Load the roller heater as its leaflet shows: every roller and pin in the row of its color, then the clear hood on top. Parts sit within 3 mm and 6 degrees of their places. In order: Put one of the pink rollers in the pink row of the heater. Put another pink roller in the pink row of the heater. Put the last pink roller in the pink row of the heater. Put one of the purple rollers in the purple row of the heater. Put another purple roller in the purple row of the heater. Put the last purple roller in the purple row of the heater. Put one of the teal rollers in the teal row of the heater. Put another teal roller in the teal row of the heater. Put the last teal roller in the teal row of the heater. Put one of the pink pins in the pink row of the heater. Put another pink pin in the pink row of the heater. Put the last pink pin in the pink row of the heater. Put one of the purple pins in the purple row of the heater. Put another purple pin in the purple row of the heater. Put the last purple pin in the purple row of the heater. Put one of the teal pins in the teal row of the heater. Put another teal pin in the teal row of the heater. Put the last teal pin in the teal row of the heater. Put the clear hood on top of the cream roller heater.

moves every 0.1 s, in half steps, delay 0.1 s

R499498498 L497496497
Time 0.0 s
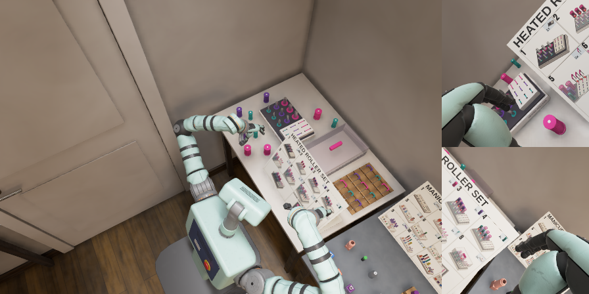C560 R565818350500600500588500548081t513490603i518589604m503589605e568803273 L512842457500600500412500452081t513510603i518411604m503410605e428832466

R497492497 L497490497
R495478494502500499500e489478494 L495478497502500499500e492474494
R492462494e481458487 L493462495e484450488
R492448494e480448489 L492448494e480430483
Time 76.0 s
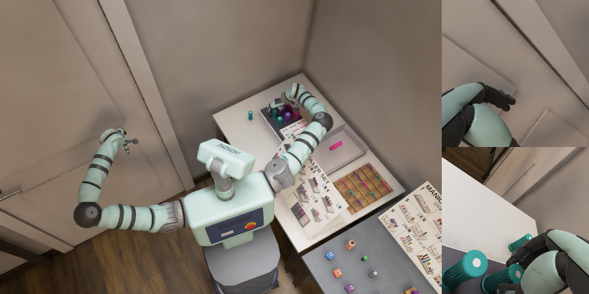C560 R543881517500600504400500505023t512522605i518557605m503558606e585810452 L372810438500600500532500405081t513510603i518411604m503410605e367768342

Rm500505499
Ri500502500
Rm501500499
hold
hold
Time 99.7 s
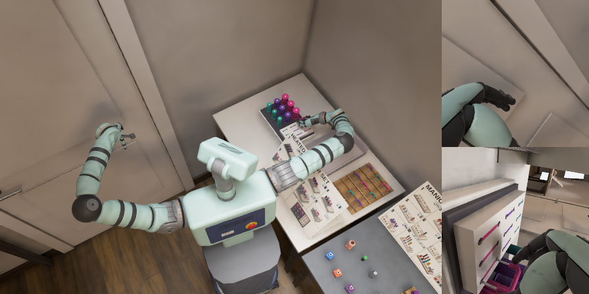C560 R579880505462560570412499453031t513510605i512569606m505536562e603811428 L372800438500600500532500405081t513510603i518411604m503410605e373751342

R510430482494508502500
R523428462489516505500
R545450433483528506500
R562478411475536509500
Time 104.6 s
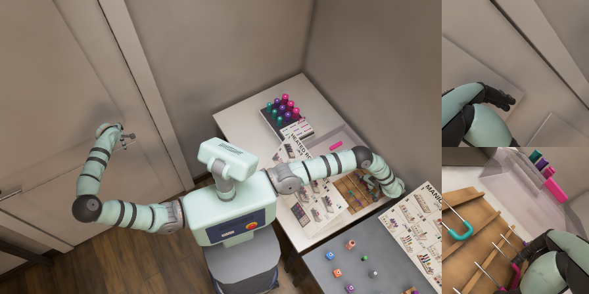C560 R645898415499600502454497589024t513514604i512563605m505536556e613801405 L372800438500600500532500405081t513510603i518411604m503410605e373751342

hold
R498498501i501493499m500501498
hold
R499496498
hold
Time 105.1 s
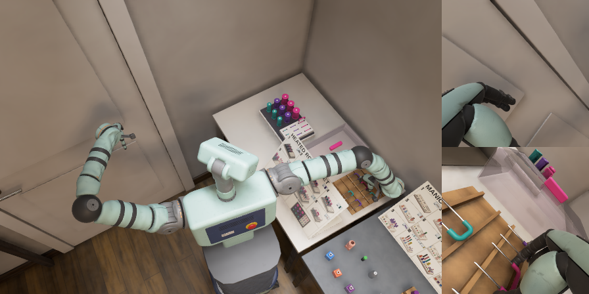C560 R645898415499600502454497589025t513513604i512563605m505537554e613801405 L372800438500600500532500405081t513510603i518411604m503410605e373751342

hold
R507484503509500480500
R513474506519500462500
R510478505518500465500
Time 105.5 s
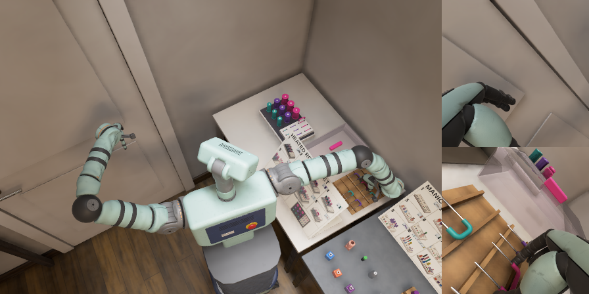C560 R646897416508599507453498588025t513513604i513563605m505537554e612797406 L372800438499600500532500405081t513510603i518411604m503410605e373751342

R504486502513500473500
R506490501511500476500
R503492501512500478500
R499496498512500478500
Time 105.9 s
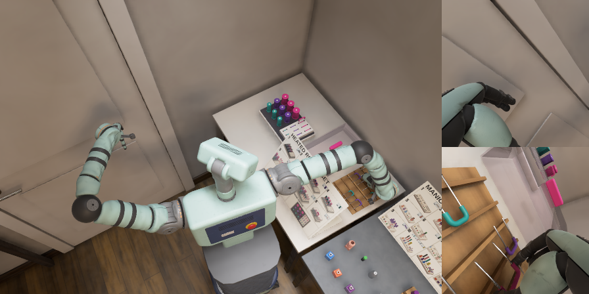C560 R649894417529594517453498588025t513513604i513563605m505537554e611793407 L372800438500600500532500405081t513510603i518411604m503410605e373751342

R495500496512500478500
R491502494512500478500
R489502493510500479500
R486500492506500487500
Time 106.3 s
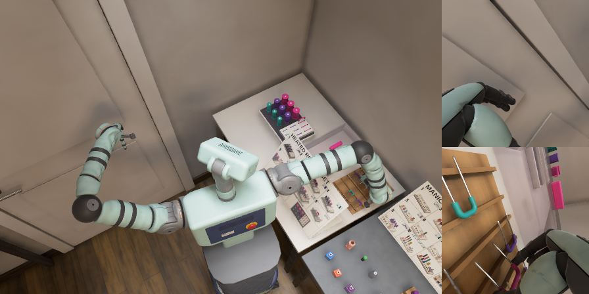C560 R648894417544586525453498588025t513513604i513563605m505537554e611794406 L372800438500600500532500405081t513510603i518411604m503410605e373751342

R483496492
R483486492501500502500
R482478490499498506500
R481476488497498507500
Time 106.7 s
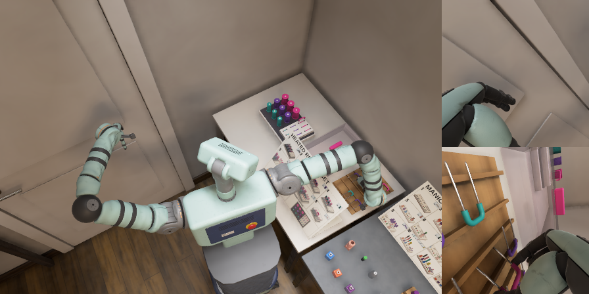C560 R645893415547584527453498588025t513513604i512563605m505537554e611792407 L372800438500600500532500405081t513510603i518411604m503410605e373751342

R478478488497500507500
R478482488497500507500
R478484488t500507499i501493499
R485482491499500503500
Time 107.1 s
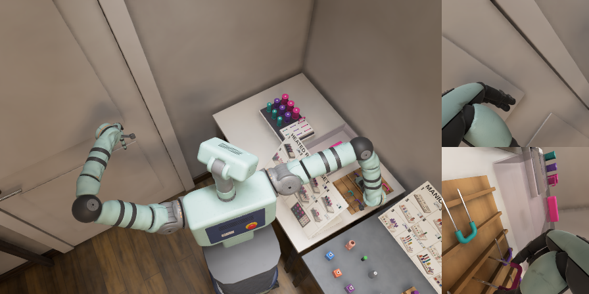C560 R640889413543587525452498588023t513515604i513562605m505537554e610788408 L372800438500600500532500405081t513510603i518411604m503410605e373751342

R491478494
R496466498
R500448500501498502500
R503420512508490505500
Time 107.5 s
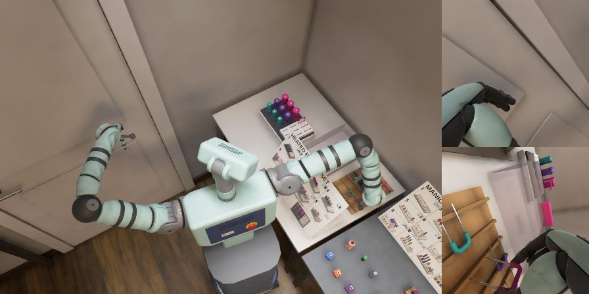C560 R639883412542587525452498588023t513514604i513562605m505537554e607782411 L372800438500600500532500405081t513510603i518411604m503410605e373751342

R507398529518482505500
R510398553528474506500e483464506
R513410577533466507500
R517432594535464506500
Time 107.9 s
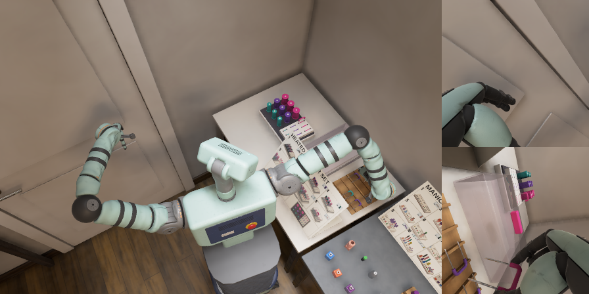C560 R640863421533584543440484578024t513514604i513563605m505537554e603774413 L372800438500600500532500405081t513510603i518411604m503410605e373751342

R514450605536464505500
R508466613536466501500
R501476618534466497500
R489484621530468495500
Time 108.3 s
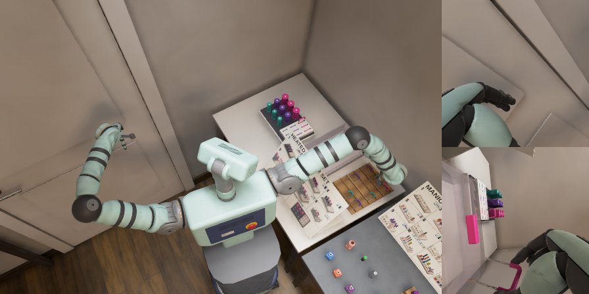C560 R642853446516570569423465553024t513513604i513563605m505537554e606779412 L372800438500600500532500405081t513510603i518411604m503410605e373751342

R474492620526468493500
R456496613523468488500
R436496604520470487500
R418496592515470486500
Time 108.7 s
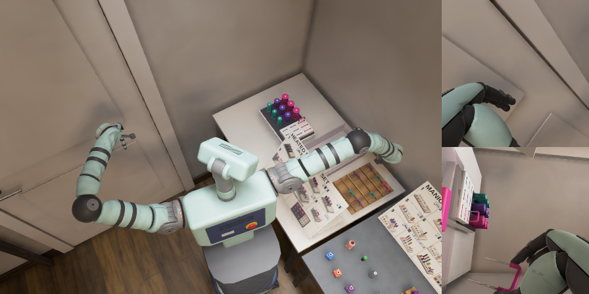C560 R634852472500556583411463525024t513513604i513563605m505537554e607786413 L372800438500600500532500405081t513510603i518411604m503410605e373751342

R405496579510470482500
R394494565506468480500
R386494555502468480500
R382496546496468479500
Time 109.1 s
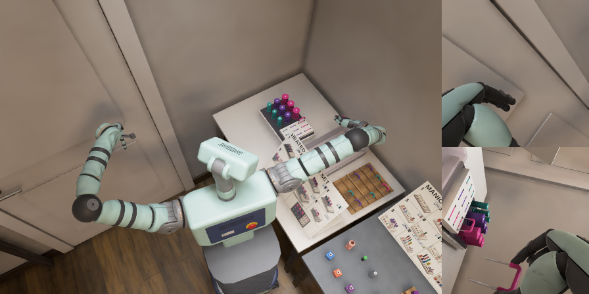C560 R613852489488551585403474501024t513513604i513563605m505537554e606783416 L372800438500600500532500405081t513510603i518411604m503410605e373751342

R379496541493466478500
R382498534489464479500
R392510528486464478500
R434552518484464479500
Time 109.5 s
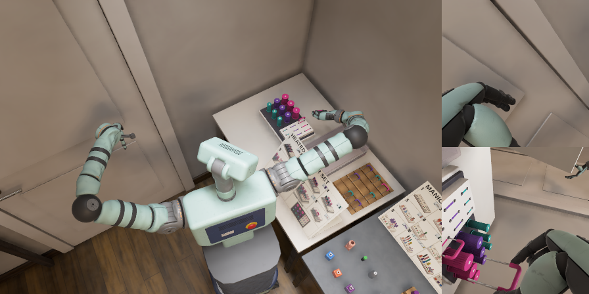C560 R587853497476560577403489477024t513513604i513563605m505537554e605783417 L372800438500600500532500405081t513510603i518411604m503410605e373751342

R479592508481466481500
R499596503482470483500
R502576499484476486500
R499542498
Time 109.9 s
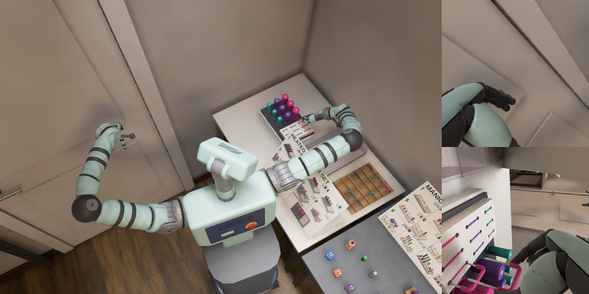C560 R582872499467572561411497455024t513513604i513563605m505537554e605803425 L372800438500600500532500405081t513510603i518411604m503410605e373751342

R498510497498496497500
hold
hold
hold
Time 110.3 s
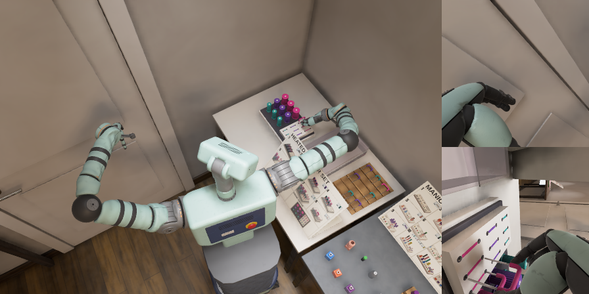C560 R582876499467574558412498452024t513513604i513563605m505537554e605805426 L372800438500600500532500405081t513510603i518411604m503410605e373751342

hold
R499500498503502501500
R498502497505502504500t501508500
R500502496
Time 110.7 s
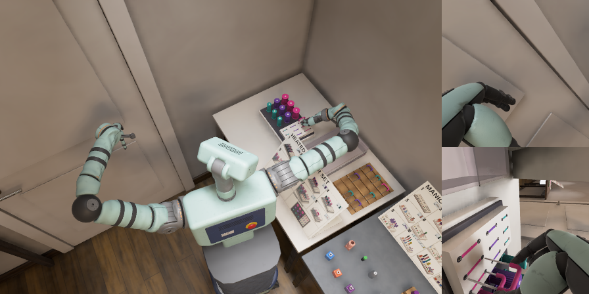C560 R582876499467573559412498453024t513513604i513563605m505537554e605805425 L372800438500600500532500405081t513510603i518411604m503410605e373751342

R500502496503500501500
R499502498
R499504498
hold
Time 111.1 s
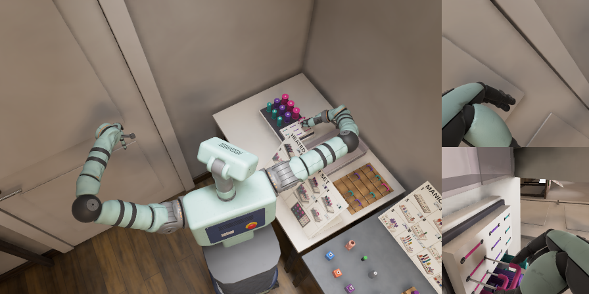C560 R582877499466572560412498453025t513513605i513563605m505537554e605806425 L372800438500600500532500405081t513510603i518411604m503410605e373751342

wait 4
R498496497
hold
hold
hold
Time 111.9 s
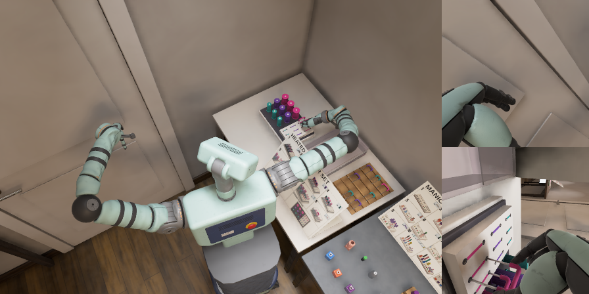C560 R581878499466572560412498453025t513513605i513563605m505537554e605806425 L372800438500600500532500405081t513510603i518411604m503410605e373751342

R501508497
R499518498
R498514497
R499506498t501506499i500494499
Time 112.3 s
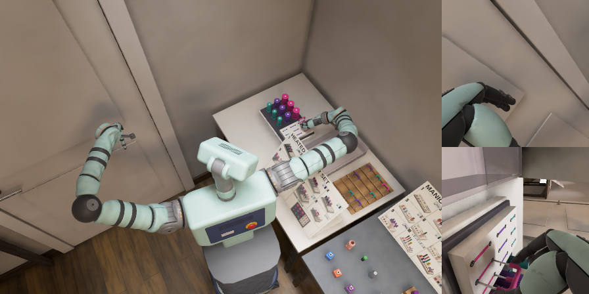C560 R581881499466572560412498453025t513513605i513563605m505537554e604809426 L372800438500600500532500405081t513510603i518411604m503410605e373751342

R499502498t500502500i500498500
Rt500499500i500501500
Rt500499500
Rt500498500i500502500
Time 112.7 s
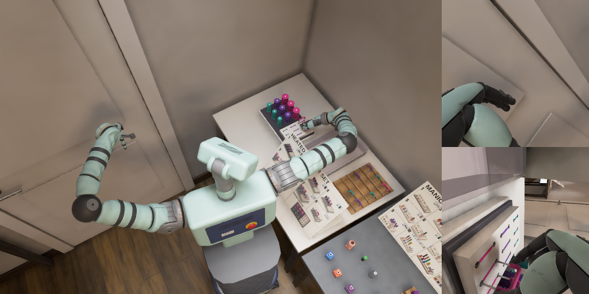C560 R581882499466572560412498453027t513512605i513564605m505537554e604809426 L372800438500600500532500405081t513510603i518411604m503410605e373751342

Rt500498500i500502500
Rt500497500i500503500
Rt500498500i500503500m500499502
Rt500499500m500500505
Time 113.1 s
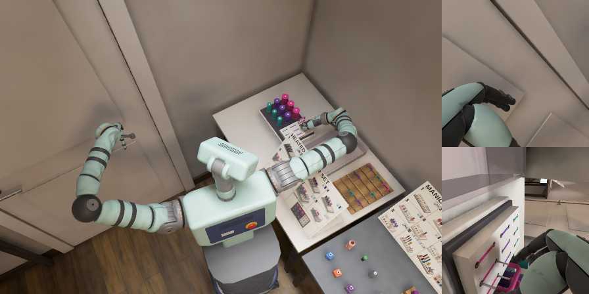C560 R581882499466572560412498453030t513509605i513567605m505537554e604809426 L372800438500600500532500405081t513510603i518411604m503410605e373751342

Rm500499506
Rt500501500m500500505
Rm500500504
hold
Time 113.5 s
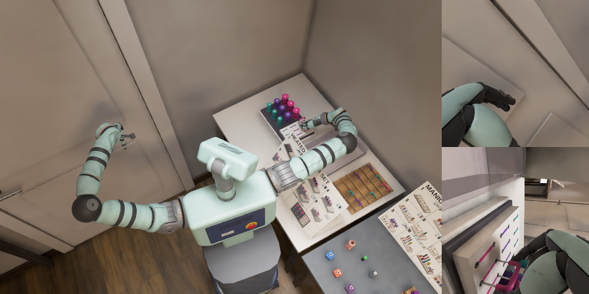C560 R581882499466572560412498453030t513510605i512568605m505537561e604809426 L372800438500600500532500405081t513510603i518411604m503410605e373751342

hold
R499472498
R505448492t500498500i500503500
R526444467498492494500
R551454439495482489500
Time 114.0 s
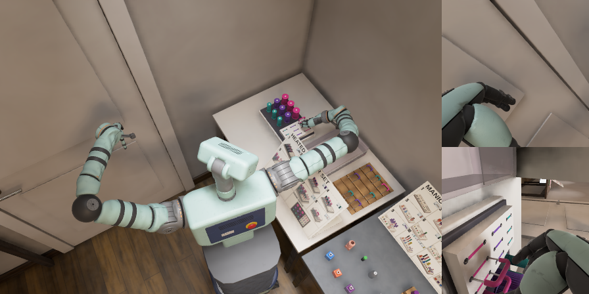C560 R583875498466572560412499452031t513509605i512570605m505537562e606802423 L372800438500600500532500405081t513510603i518411604m503410605e373751342

R570468423493472481500
R579482412492462472500
R583490410490456469500
R583492410488456470500
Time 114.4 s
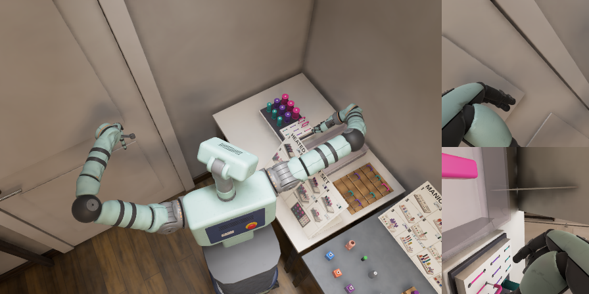C560 R598870480467581549426510433033t513508605i512571605m505537562e606791419 L372800438500600500532500405081t513510603i518411604m503410605e373751342

R583494407488458470500
R583494407490456469500
R582496408490456469500
R581500407489456467500
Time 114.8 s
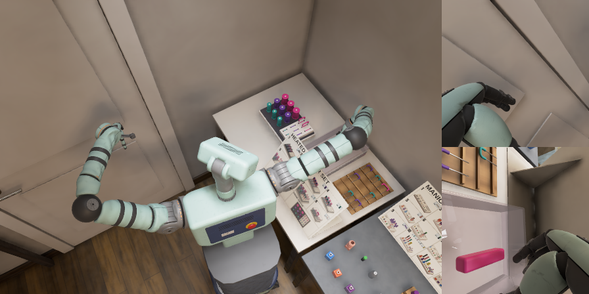C560 R617869461473590533454518413033t513508605i512571605m505537562e605783417 L372800438500600500532500405081t513510603i518411604m503410605e373751342

R582508405489456467500
R582516408487458468500
R578526410487458468500
R574532415490458469500
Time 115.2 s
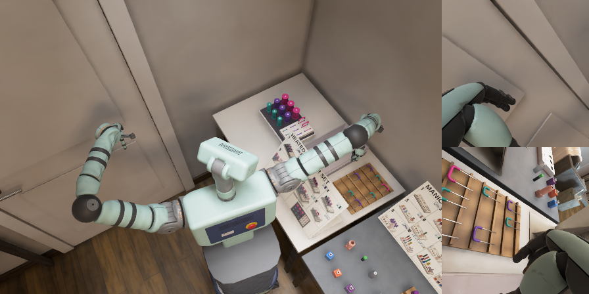C560 R635873441487597519488517402033t513508605i512571605m505537562e604778415 L372800438500600500532500405081t513510603i518411604m503410605e373751342

R561530431493464474500
R544524446494474480500
R537524453494478483500
R536524456494478483500
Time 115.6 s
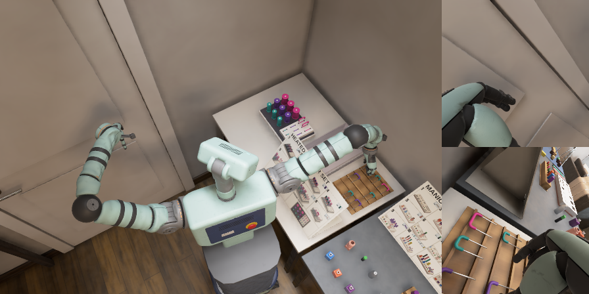C560 R648880427500599512515512402033t513508605i512571605m505537562e605779415 L372800438500600500532500405081t513510603i518411604m503410605e373751342

R536524456495478484500
R534524457495478484500
R534524457497478483500
R536524456497480483500
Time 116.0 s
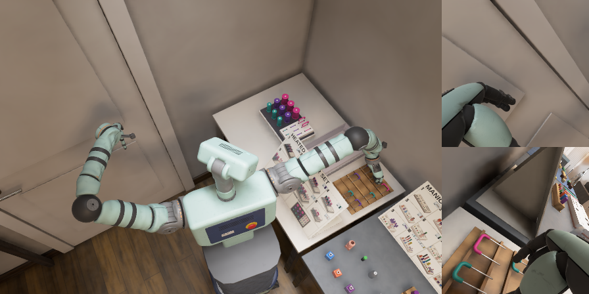C560 R656886418510599509532505405033t513508605i512571605m505537562e606782414 L372800438500600500532500405081t513510603i518411604m503410605e373751342

R533522458495480484500
R530520462495482484500
R517512475498490489500
hold
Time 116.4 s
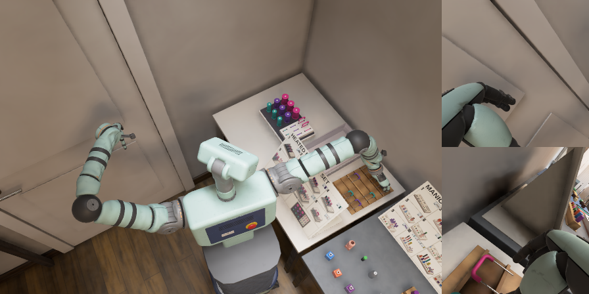C560 R663891410519598507545498411033t513508605i512571605m505537562e608787413 L372800438500600500532500405081t513510603i518411604m503410605e373751342

R499496498500498500500
hold
hold
hold
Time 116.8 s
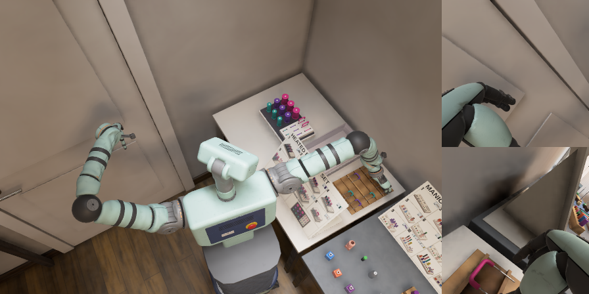C560 R663891409519598507546498411033t513508605i512571605m505537562e608787413 L372800438500600500532500405081t513510603i518411604m503410605e373751342

hold
hold
R500498500
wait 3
R511508502
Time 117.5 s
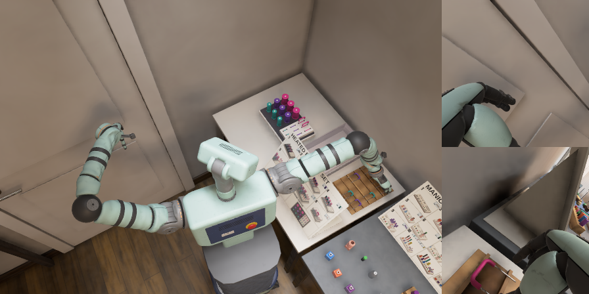C560 R664891410519598507546498411033t513508605i512571605m505537562e608787413 L372800438500600500532500405081t513510603i518411604m503410605e373751342

R521520508
R519524507
R510522505
R509512504
